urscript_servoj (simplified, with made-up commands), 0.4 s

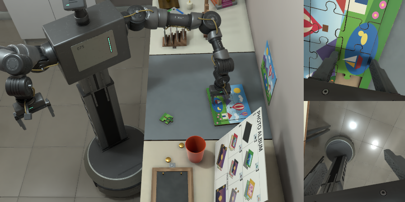R joints -18 141 38 114 -75 46 146, 414 -366 1418, 0 0 -100, 0 -100 0, 110. L joints 65 66 -98 84 -58 -6 -98, 422 547 927, 0 0 -100, -42 -91 0, 61. Torso joints 932. Base. Camera 1416 -296 2557, -57 25 -78, 49 87 -8
right: servoj([-0.3151, 2.4553, 0.6694, 1.9900, -1.3063, 0.8106, 2.5520])
right: rq_move(0)
left: servoj([1.1397, 1.1601, -1.7161, 1.4632, -1.0139, -0.1080, -1.7154])
left: rq_move(113)
set_torso([0.932])
set_base([0.000, 0.000, 0.0000])

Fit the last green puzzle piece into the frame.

right: servoj([-0.3149, 2.4546, 0.6684, 1.9894, -1.3067, 0.8104, 2.5503])
left: servoj([1.1370, 1.1653, -1.6780, 1.6443, -1.0729, -0.1994, -1.4397])
left: rq_move(93)
set_base([0.000, 0.000, -0.0004])
